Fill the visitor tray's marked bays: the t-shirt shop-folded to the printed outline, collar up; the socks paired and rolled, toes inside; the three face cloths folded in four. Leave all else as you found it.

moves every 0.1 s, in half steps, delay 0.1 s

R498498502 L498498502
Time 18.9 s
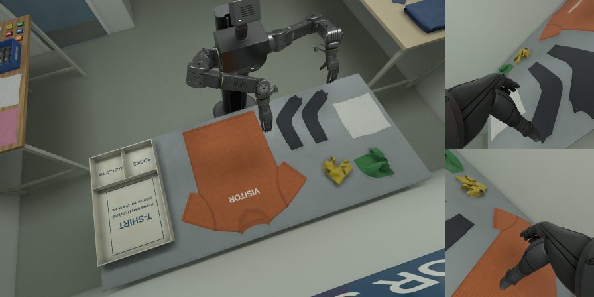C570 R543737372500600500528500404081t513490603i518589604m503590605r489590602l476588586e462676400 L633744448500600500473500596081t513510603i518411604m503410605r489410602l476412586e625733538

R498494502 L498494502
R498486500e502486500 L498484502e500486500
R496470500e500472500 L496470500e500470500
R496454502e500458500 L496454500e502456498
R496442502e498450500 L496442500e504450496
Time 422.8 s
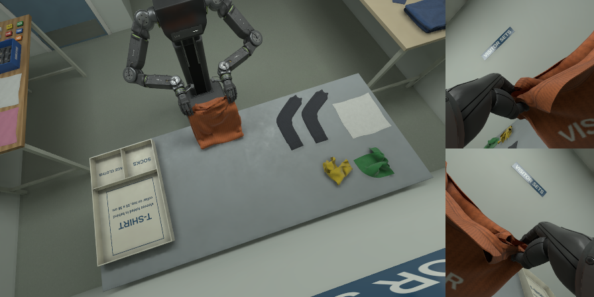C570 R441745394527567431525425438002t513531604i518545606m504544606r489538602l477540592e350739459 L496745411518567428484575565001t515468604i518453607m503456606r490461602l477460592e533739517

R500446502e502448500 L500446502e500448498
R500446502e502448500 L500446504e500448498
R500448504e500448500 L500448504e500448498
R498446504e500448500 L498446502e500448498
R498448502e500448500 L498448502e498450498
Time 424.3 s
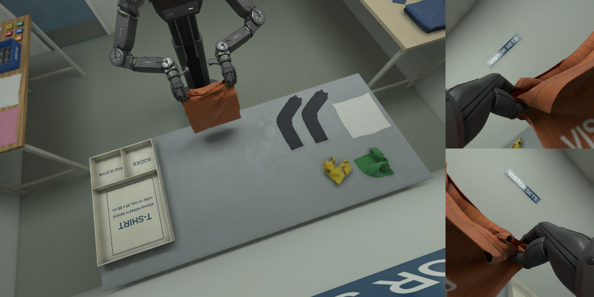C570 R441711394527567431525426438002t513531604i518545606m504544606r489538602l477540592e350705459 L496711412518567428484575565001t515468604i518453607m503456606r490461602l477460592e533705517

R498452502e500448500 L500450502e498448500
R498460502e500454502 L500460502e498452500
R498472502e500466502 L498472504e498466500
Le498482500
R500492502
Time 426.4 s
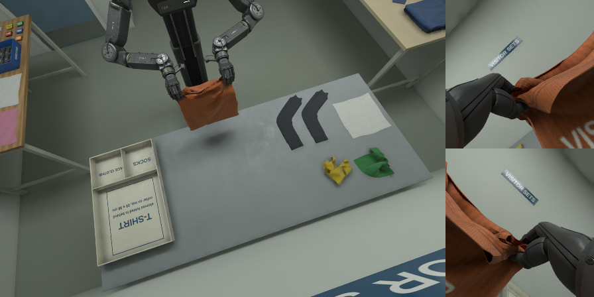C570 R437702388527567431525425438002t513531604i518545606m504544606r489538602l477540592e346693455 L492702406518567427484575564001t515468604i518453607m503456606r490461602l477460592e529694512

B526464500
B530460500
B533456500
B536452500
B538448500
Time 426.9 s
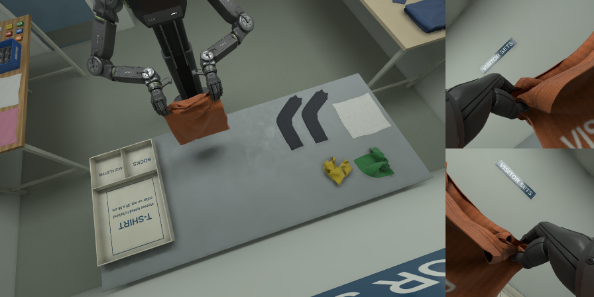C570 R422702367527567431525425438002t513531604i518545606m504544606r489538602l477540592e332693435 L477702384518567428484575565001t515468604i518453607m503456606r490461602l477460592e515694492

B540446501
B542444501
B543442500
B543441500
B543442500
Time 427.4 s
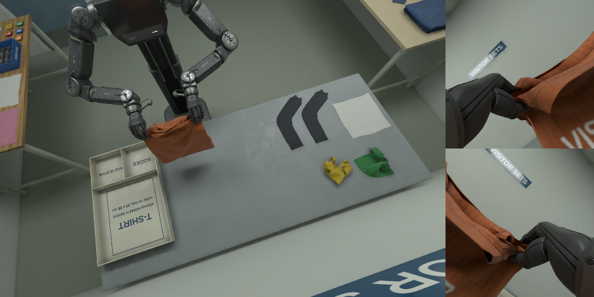C570 R400702336527567431525426438002t513531604i518545606m504544606r489538602l477540592e311693405 L455703354518567428484575565001t515468604i518453607m503456606r490461602l477460592e494694463

B543442500
B543443500
B542444500
B540447500
B537449500
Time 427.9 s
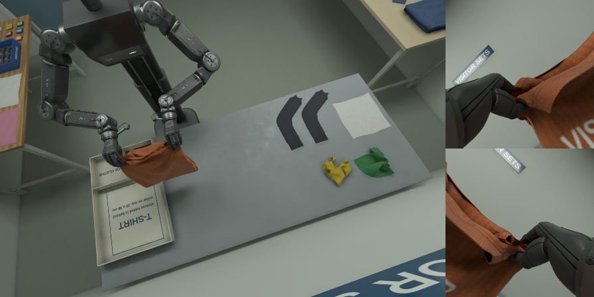C570 R378702305527567431525426438002t513531604i518545606m504544606r489538602l477540592e289693374 L433703323518567428484575565001t515468604i518453607m503456606r490461602l477460592e472694432

B535453500
L501496508500500500500 B532457500
L503498506 B529461501
B525466501
B521471500
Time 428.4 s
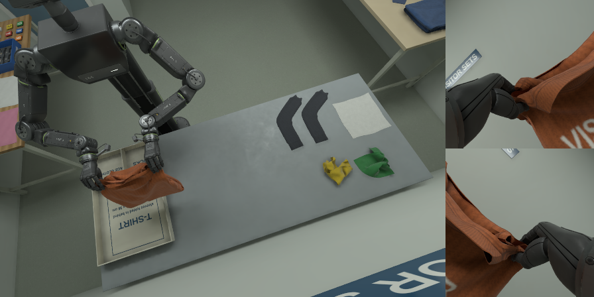C570 R362703283528567431525426438002t513531604i518545606m504544606r489538602l477540592e271693349 L417702301518567428484574565001t515468604i518453607m503456606r490461602l477460592e454694407

B517477500
B513482500
B509488500
hold
B501499500
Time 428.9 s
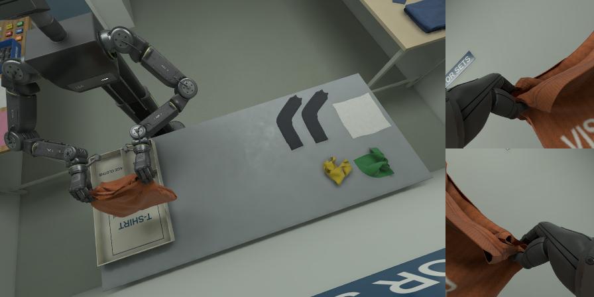C570 R354703271528567431525426438002t513531604i518545606m504544606r489538602l477540592e263693337 L408703289518567428484574565001t515468604i518453607m503456606r490461602l477460592e446694395

B501499500
hold
B502498500
B502497500
B503495500
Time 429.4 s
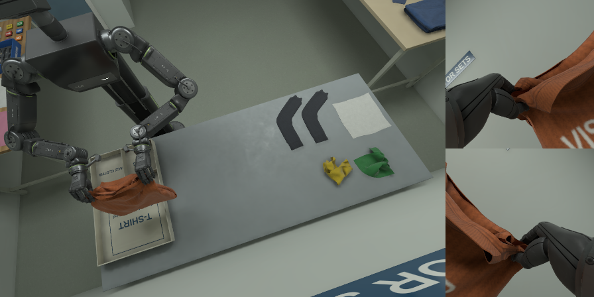C570 R354702271527567431525425438002t513531604i518545606m504544606r489538602l477540592e262693336 L409703288518567428484574565001t515468604i518453607m503456606r490461602l477460592e445694394

B504495500
B504495500
B504494500
B505493500
B505493500
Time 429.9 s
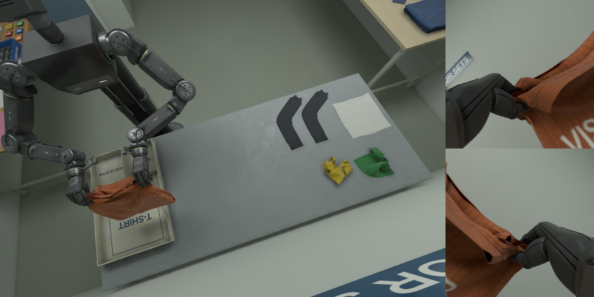C570 R352702268527567431525425438002t513531604i518545606m504544606r489538602l477540592e260693334 L407703285518567428484574565001t515468604i518453607m503456606r490461602l477460592e443694392

B505493500
B506493500
B506492500
B506492500
B506491500
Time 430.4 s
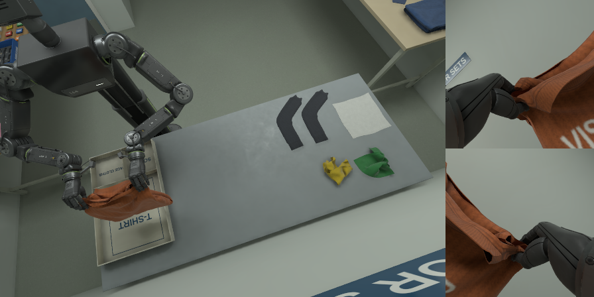C570 R349702263527567431525426438002t513531604i518545606m504544606r489538602l477540592e258693330 L404703281518567428484574565001t515468604i518453607m503456606r490461602l477460592e441694388

B507491500
B507491500
B507491500
B506491500
B506492500
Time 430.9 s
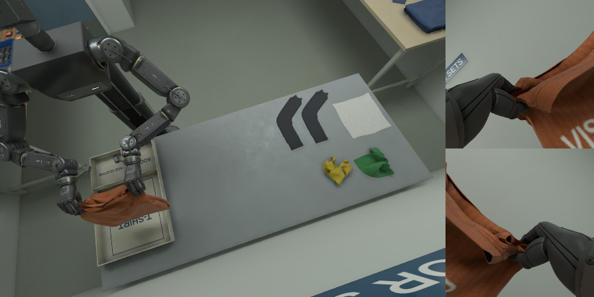C570 R345702258527567431525426438002t513531604i518545606m504544606r489538602l477540592e254693325 L400703276518567428484574565001t515468604i518453607m503456606r490461602l477460592e437694383

B506492500
B506492500
B506492500
B506492500
B506493500
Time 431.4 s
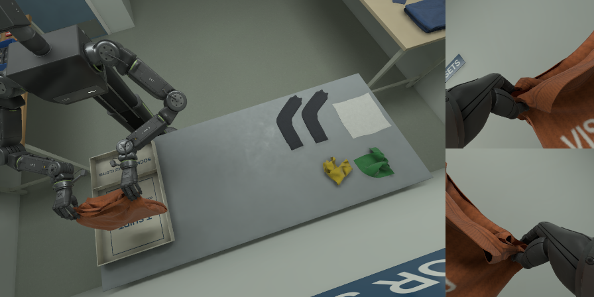C570 R342702254527567431525425438002t513531604i518545606m504544606r489538602l477540592e251693320 L397703272518567428484574565001t515468604i518453607m503456606r490461602l477460592e434694378

B505493500
B504494500
B504495500
B504496500
B503496500
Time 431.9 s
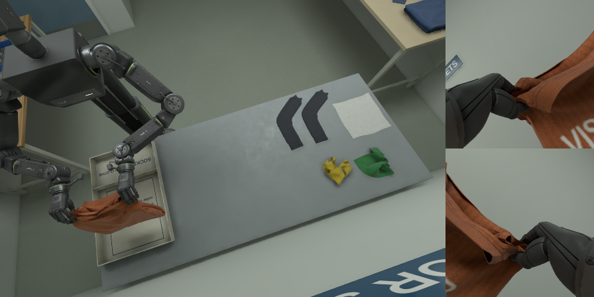C570 R340702251527567431525425438002t513531604i518545606m504544606r489538602l477540592e248693317 L395703269518567428484574565001t515468604i518453607m503456606r490461602l477460592e432694375

L500498502 B502496500
B502497500
B501498500
hold
hold
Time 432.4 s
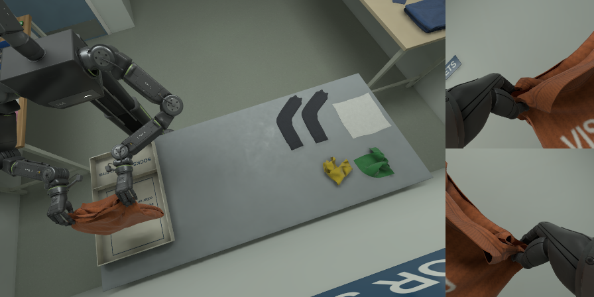C570 R339702249527567431525426438002t513531604i518545606m504544606r489538602l477540592e247693315 L393702267518567428484574565001t515468604i518453607m503456606r490461602l477460592e430694373

hold
hold
hold
hold
hold
hold
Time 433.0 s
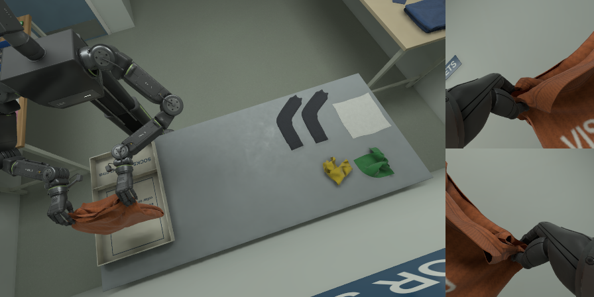C570 R339702249527567431525426438002t513531604i518545606m504544606r489538602l477540592e247693315 L394702267518567428484574565001t515468604i518453607m503456606r490461602l477460592e430694373

hold
hold
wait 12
L498498502e515472485
Le528444473
Le533424465
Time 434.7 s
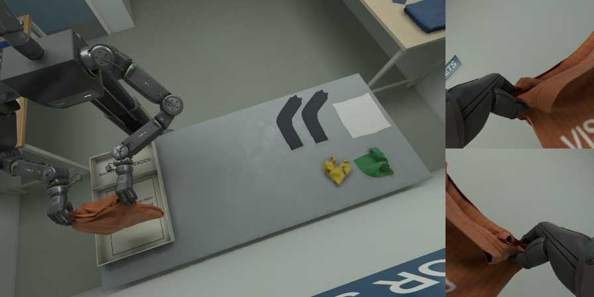C570 R339702249527567431525425438002t513531604i518545606m504544606r489538602l477540592e247694315 L393703267518567428484574565001t515468604i518453607m503456606r490461602l477460592e431693373

Le529420463
Le523422464
Le516420462
R494498505502500500500 L497498506502500500500e508428463
R483498512506500501500 L485498512508500501500e503448472
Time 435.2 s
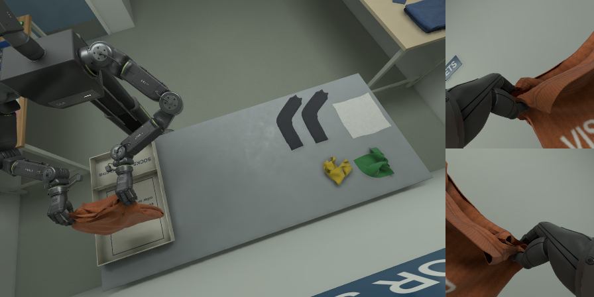C570 R339702249527567431525425438002t513531604i518545606m504544606r489538602l477540592e247693315 L393703267518566427484575564001t515468604i518453607m503456606r490461602l477460592e437676365

R468498519511500505500 L468496519512500503500
R450496527517500508500 L450496527518500504500
R441496534523500510500 L439496534523500506500
R436498540527500509500 L434498541529500507500
R438500544527500509500 L438500544529500507500
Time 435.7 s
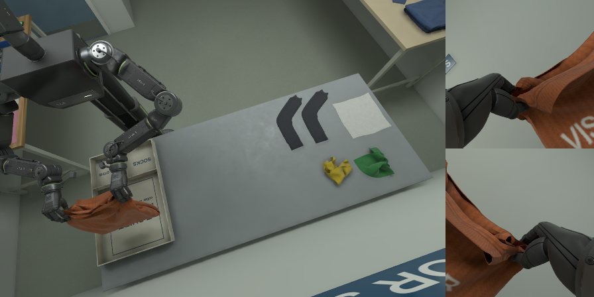C570 R331703253525574437528433432002t513531604i518545606m504544606r489538602l477540592e240690316 L386703271516574434482568571001t515468604i518453607m503456606r490461602l477460592e436670360

R450500543525500510500 L446500543527502507500e485466467
R462500542523500510500 L452500541525504508500e478394444
R470502543523500510500 L468500541525500506500e471336432
R475506551527500511500e486484503 L481504548526498503500e473360452
R476512559529500513500e482474500 L488510557531496505500e484414477
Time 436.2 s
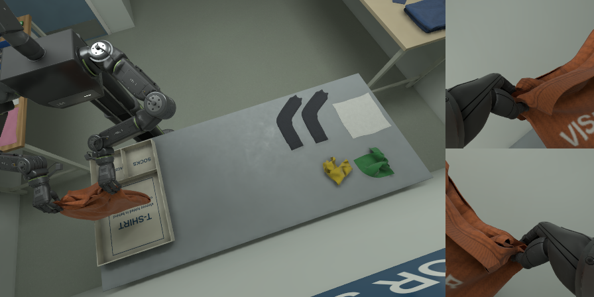C570 R320703263519586452532448420002t513530604i518545606m504544606r489538602l477540592e230682319 L374703280511586450480551584001t515468604i518453607m503456606r490461602l477460592e432656350

R478520564531500513500 L484520564535498507500e491458493
R480526566531500513500 L482528566535500509500e493468495
R484532562531500511500 L482534562533500507500e487470489
R485532554527500511500 L483534556529500507500e483468488
R488530545523498510500 L486530546523500506500m502515492e485474489
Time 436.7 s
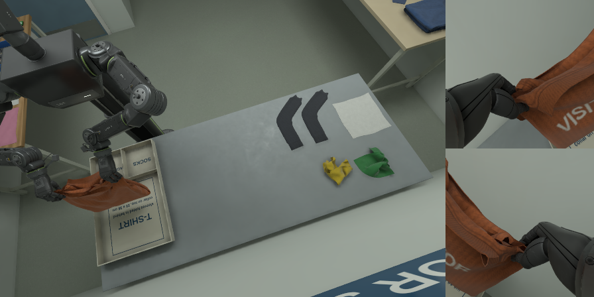C570 R315709276511596473535471411002t513530604i518545606m504544606r489538602l477540592e226678320 L370709294507596471477529593001t515468604i518453607m503456606r490461602l477460592e429643347

R489524533517500506500 L491522533517500504500e489484493
R496514520 L496512520
R499504510504500502500 L499504510
L500500504502500500500t505458472
hold
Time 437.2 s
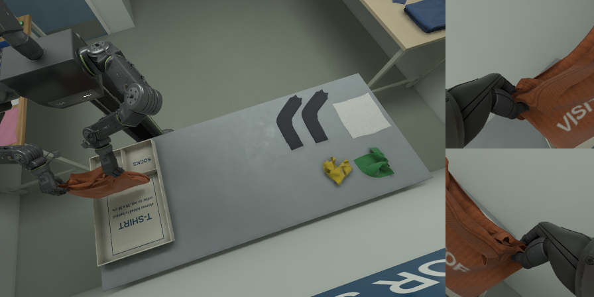C570 R313714283507598484536482409002t513530604i518545606m504544606r489538602l477540592e226678320 L368714301504598483476518595001t515468604i518453607m502457606r490461602l477460592e426640345

L500498502
Li497530485
Li497530484
hold
Lm503515491
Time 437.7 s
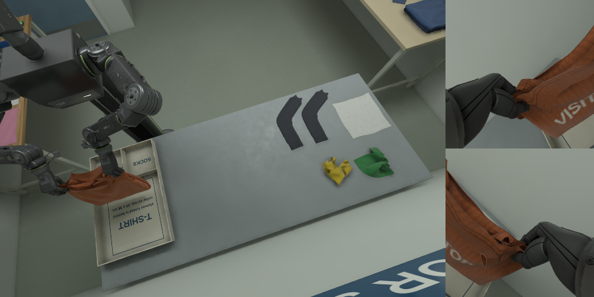C570 R313713283507599484537483409002t513530604i518545606m504544606r489538602l477540592e226678320 L368714300504598483476517596001t515468605i518453607m502456606r490461602l477460592e426640345

hold
hold
hold
hold
hold
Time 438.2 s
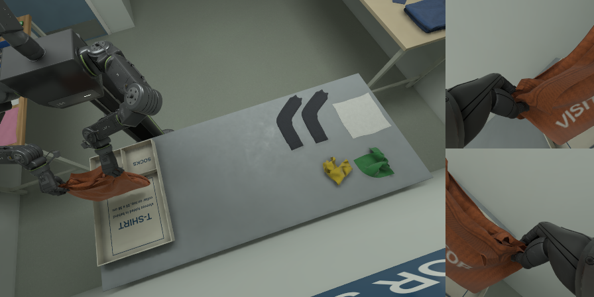C570 R313713283507598484537483409002t513530604i518545606m504544606r489538602l477540592e226678320 L368714300504598483476517596001t516468604i518453607m502456606r490461602l477460592e426640345

hold
hold
hold
hold
hold
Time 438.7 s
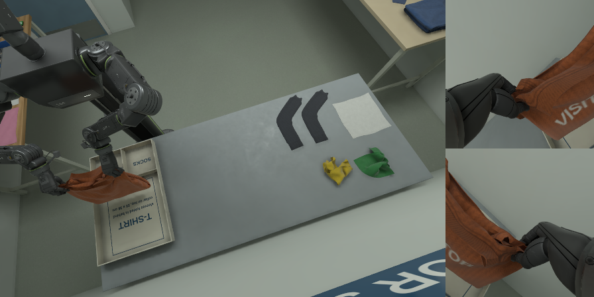C570 R313713283507598484537483409002t513530604i518545606m504544606r489538602l477540592e226678320 L368714300504598483476517596001t516468604i518452607m502457606r490461602l477460592e426640345

hold
Lm503515492
hold
hold
hold
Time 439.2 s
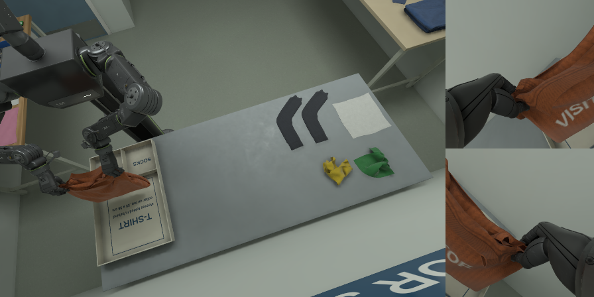C570 R313713283507598484537483409002t513530604i518545606m504544606r489538602l477540592e226678320 L368714300504598483476517596000t517467604i519452607m503457606r490462602l477460592e426640345

hold
hold
hold
hold
hold
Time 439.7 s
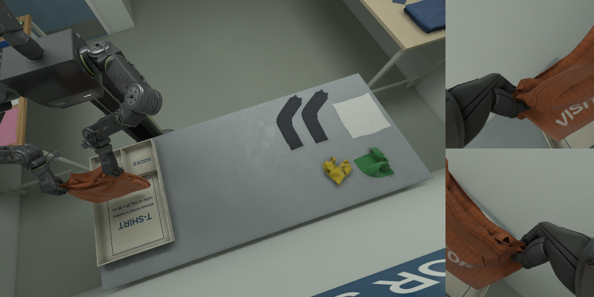C570 R313713283507598484537483409002t513530604i518545606m504544606r489538602l477540592e226678320 L368714300504598483476517596000t517467604i519452607m503457606r490462602l477460592e426640345

hold
hold
R499504510 L499502510
R498508516502500502500 L498508516502500502500
R494514525504500502500 L496514522504500502500
R495518527504500502500 L495518527506500501500
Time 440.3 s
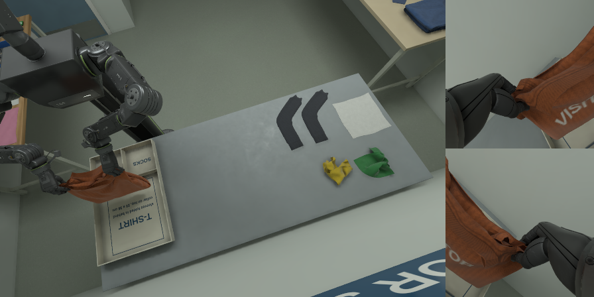C570 R313714284506599485537483409002t513530604i518545606m504544606r489538602l477540592e226678321 L367714302504599484476517596000t517467604i519452607m503457606r490462602l477460592e426640345

R495524529506500501500 L495524529506500501500
R495528529506500503500 L495528529506500501500
R494532525506500503500 L494532525506500501500
R498534518506500503500 L496534518506500501500
R499536512 L499536512506500501500e493522495
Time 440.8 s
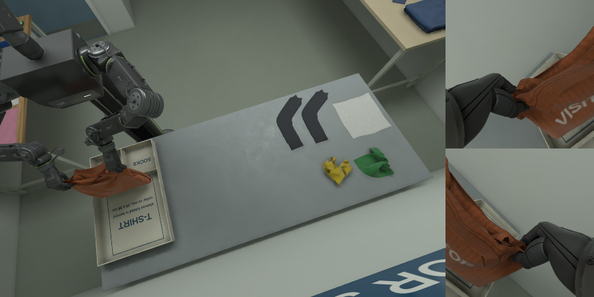C570 R312720289505599488537487408002t513530604i518545606m504544606r489538602l477540592e225680323 L366720307503599488476512596000t517467604i519452607m503457606r490462602l477460592e426644345

R499538508504500502500 L501538508e495520492
R498540504504500502500e500510504 L500540504e493520495
R500538502 L500540502502500502500
R504534496 L504536496
R505532489 L505532489
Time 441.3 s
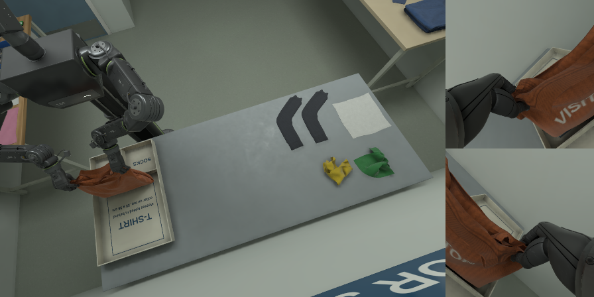C570 R311729290504600492537491408002t513530604i518545606m504544606r489538602l477540592e225683324 L366729308502600491476509597000t517467604i519452607m503458606r490462602l477460592e425649343

R508530481 L508528481
R509528473 L509526473
R511526469 L511526469
R511524467 L513526467e491510495
R511524469 L513526469e491510495
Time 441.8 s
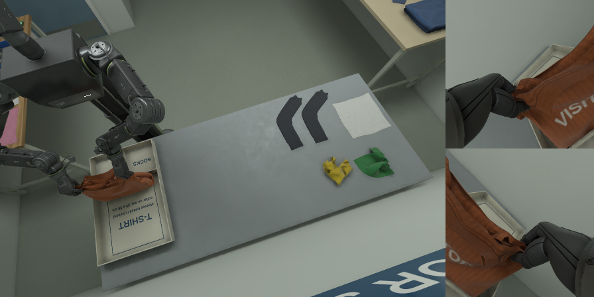C570 R313736285503600492537491408002t513530604i518545606m504544606r489538602l477540592e228686324 L368736302502600492476509597000t517467604i519452607m503458606r490462602l477460592e424654343

R511526471 L511526471e491510495
R509526473 L509524473e491512495
R509526473 L509524473
R509524473 L509524473
R509524473 L509526473e498524502
